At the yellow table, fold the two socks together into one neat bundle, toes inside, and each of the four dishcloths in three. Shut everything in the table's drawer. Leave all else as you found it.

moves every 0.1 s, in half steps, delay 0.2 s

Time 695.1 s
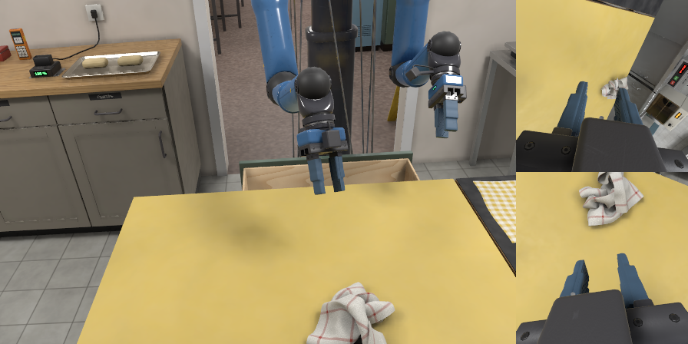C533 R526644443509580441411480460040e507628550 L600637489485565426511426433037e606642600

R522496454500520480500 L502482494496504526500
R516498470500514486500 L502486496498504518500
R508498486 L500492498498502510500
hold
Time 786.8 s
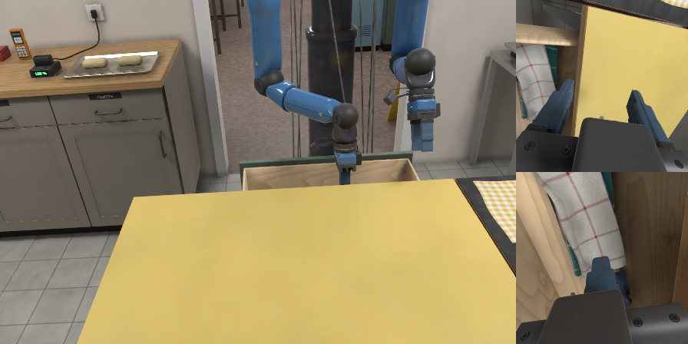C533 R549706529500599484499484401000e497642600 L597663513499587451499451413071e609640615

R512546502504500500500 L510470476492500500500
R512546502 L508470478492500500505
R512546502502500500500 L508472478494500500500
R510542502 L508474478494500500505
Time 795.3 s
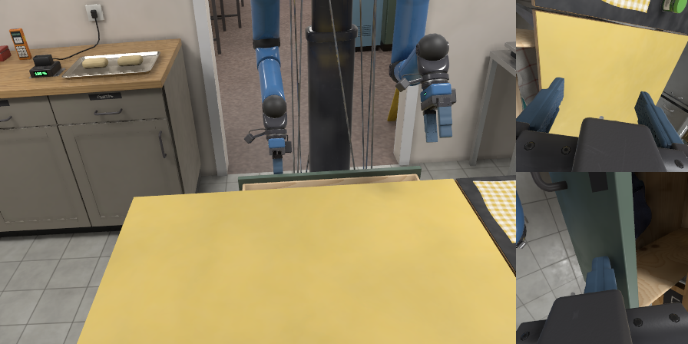C533 R499704545500584446500446416000e496625651 L601649502499581442499441419094e607641605

R500508454482500500500
R500510452482500500500
R500510452482500500500
R500510452484500500500
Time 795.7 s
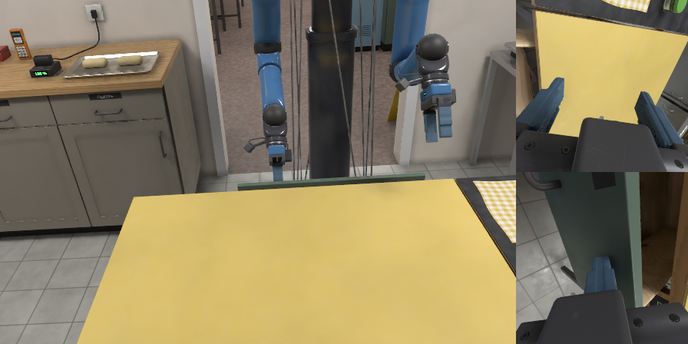C533 R499705535499576435500435424000e497628647 L601649502499581441499441419094e607641605

R500512452484500500500
R500510454484500500500
R500508460486500498500
R500508462488500498500
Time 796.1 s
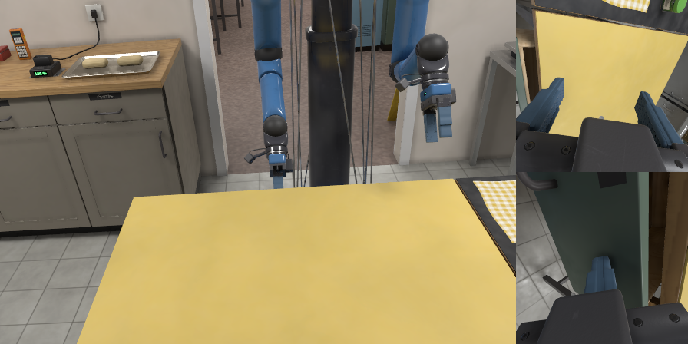C533 R499708524499566425500425434000e498632639 L601649502499581442499441419094e607641605

R500508466490500500500
R500508468492500500500
R502508470492500500500
R500508474494500500500
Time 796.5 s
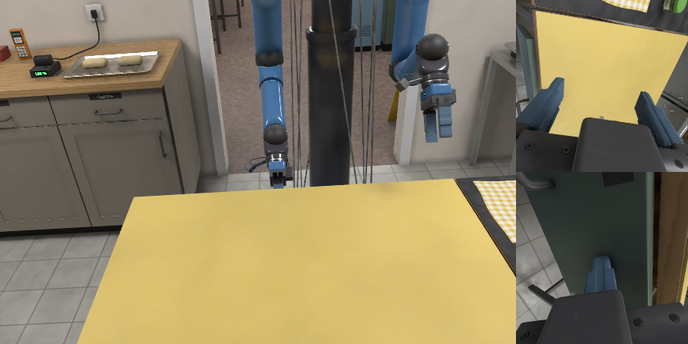C533 R499709517500560420500420440000e498634635 L601649502499581441499441419094e607641605

R500506476496500500500
R500504478
R500504482500500500500
R500504484
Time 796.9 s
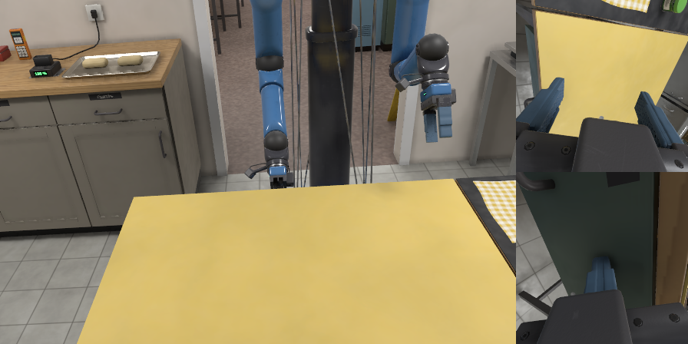C533 R499710511500556417500417444000e498636629 L601649502499581442499441419094e607641605

R500504484
R500504486
R500504488
hold
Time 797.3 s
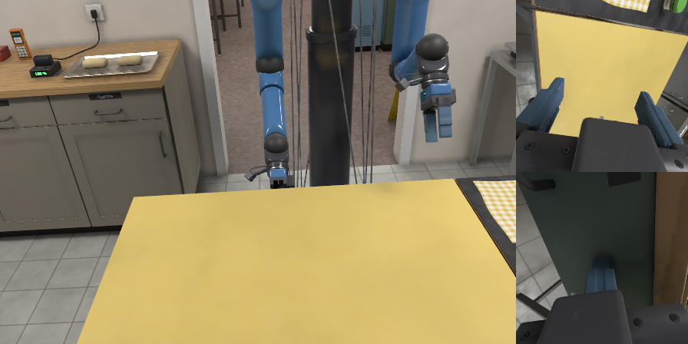C533 R499710508500555417500417445000e498637626 L601649502499581441499441419094e607641605

R500504496
hold
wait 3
R500502502
R500502510
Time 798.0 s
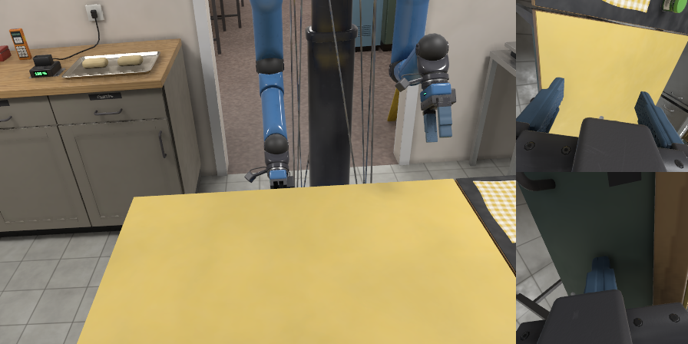C533 R499710508500555417500417445000e498637626 L601649502499581441499441419094e607641605

R500496522502500500500
R500490532504500500500
R500488536506500500500
R500486538506500500512
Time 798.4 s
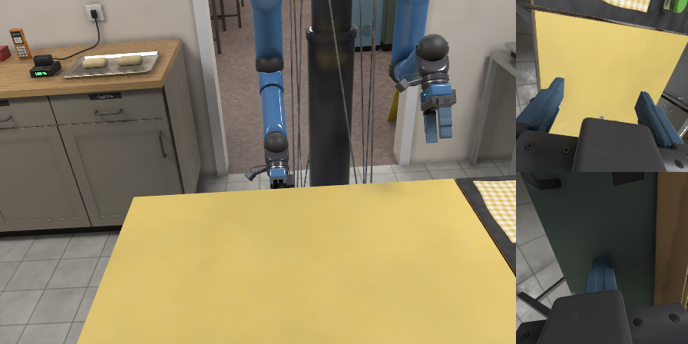C533 R499710511500557418500418443000e498637628 L601649501499581442499442419094e607641605

R500476544508500500500
R500466552512500500522
R500456554514500500500
R500446552516500500522
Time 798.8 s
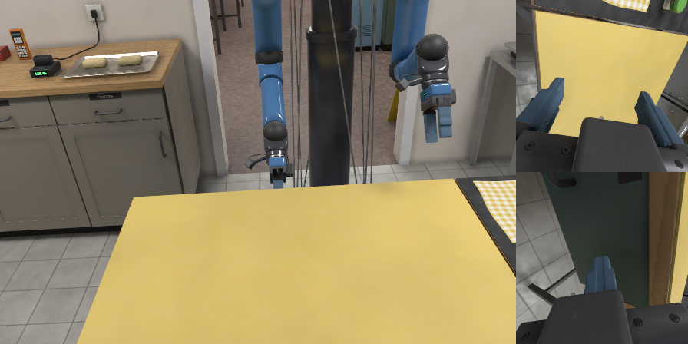C533 R499705520500561421500421439003e498633637 L601649501499581442499442419094e607641605

R500442540518500500500
R500438524516500500514
R500434508514500500500
R500430498514500500514
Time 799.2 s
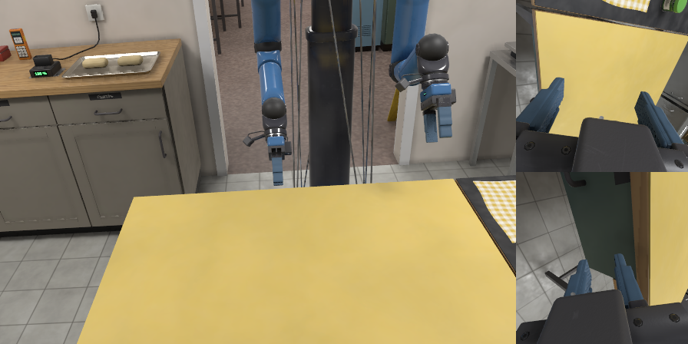C533 R499693531500571430499430429040e497627647 L601649502499581441499441419094e607641605

R500424496514500500500
R500420496514500500512
R500422494510500500500
R500428490508500500509
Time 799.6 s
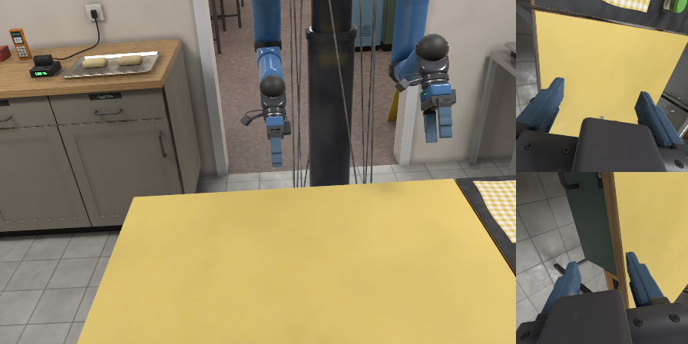C533 R499674531500579439499439421072e498627647 L601649501499581442499442419094e607641605

R500434482506500500500
R500436474506500500509
R500440466
R500446462502500500504
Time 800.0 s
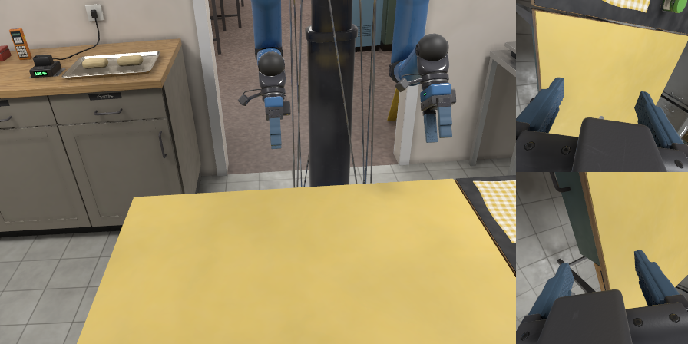C533 R499661528500582442499442418088e498631641 L601649502499581442499442419094e607641605

R500458466502500500500
R500472476
R500486488
hold
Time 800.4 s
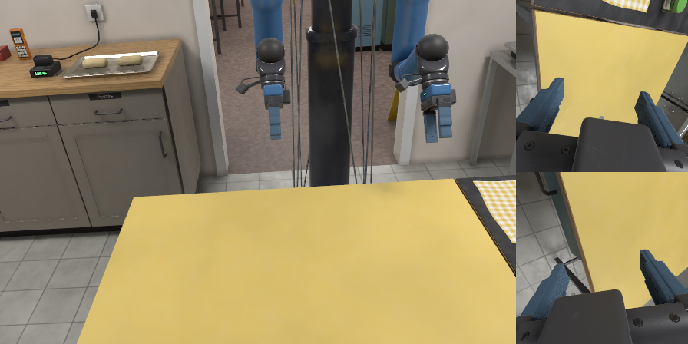C533 R499650520500583444499444417094e498638624 L601649501499581442499442419094e607641605

hold
hold
hold
hold
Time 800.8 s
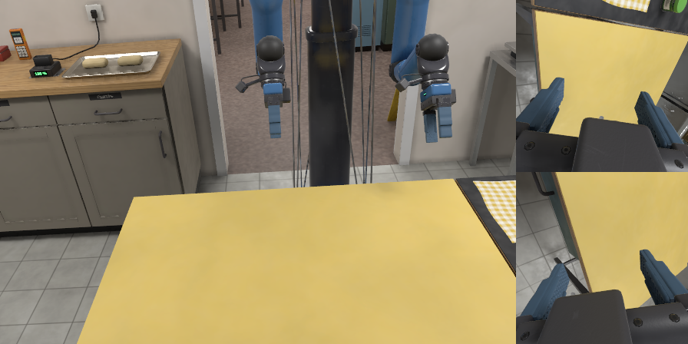C533 R499649520500583444499444417094e498638623 L601649502499581442499442419094e607641605

hold
hold
hold
hold
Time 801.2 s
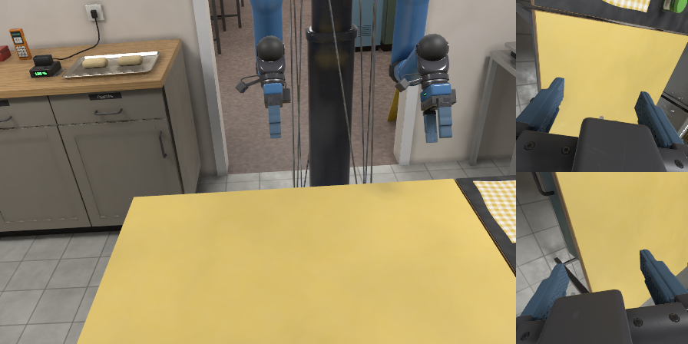C533 R499649520500583444499444417094e498638624 L601649501499581442499442419094e607641605

hold
hold
